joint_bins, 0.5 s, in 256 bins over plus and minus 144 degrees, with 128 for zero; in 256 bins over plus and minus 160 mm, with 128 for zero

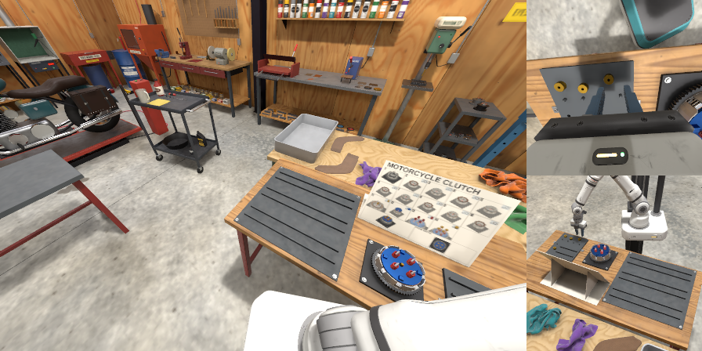R joints 77 31 118 -1 32 -54, 160 -449 921, -1 0 -100, 38 92 0, 35. Torso joints 546. Base. Camera 5 163 1584, 73 12 -68, 17 -99 0

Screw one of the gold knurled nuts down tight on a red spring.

129 129 127 128 128 127 81 128 128 128 128
